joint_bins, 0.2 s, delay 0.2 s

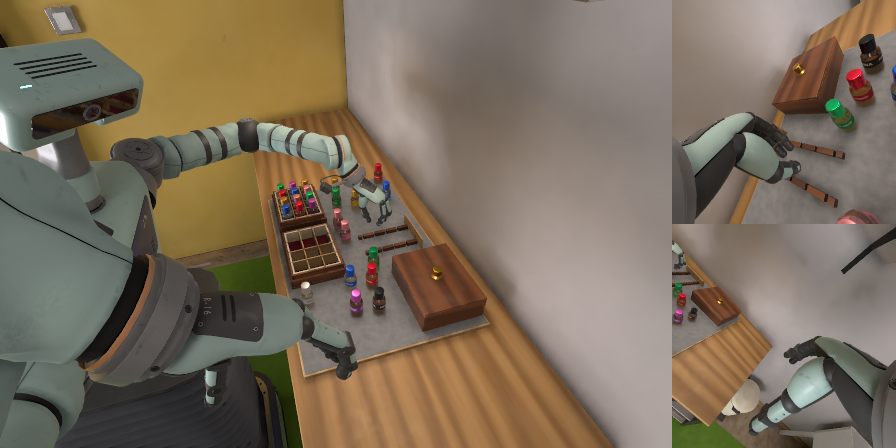R joints -36 101 101 109 150 -126 73, 336 -408 419, 0 0 -100, 100 0 0, 81, tips 13 -10 103, 18 89 104, 3 90 105. L joints 77 53 -58 93 87 -67 39, 608 115 99, 1 -2 -100, -81 59 -2, 15, tips 13 -26 104, 18 -53 105, 4 -53 105. Torso joints 185. Base. Camera 360 -557 685, 16 75 -64, 96 -27 -7

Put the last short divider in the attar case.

128 128 128 128 128 128 128 255 128 128 128 128 128 128 128 128 128 136 114 123 104 117 119 155 46 128 128 128 128 128 128 128 128 128 128 128 128 128
